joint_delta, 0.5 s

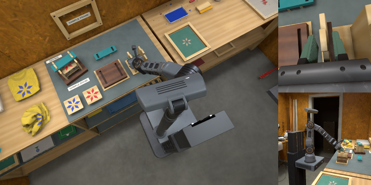R joints -28 -4 138 -105 18 -61, 457 147 148, 79 9 -61, 11 -99 0, 32. Torso joints 472. Base. Camera -147 311 1168, 33 -10 -94, -39 -92 -3

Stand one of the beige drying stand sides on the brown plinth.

R499517502452509553469 B500500500
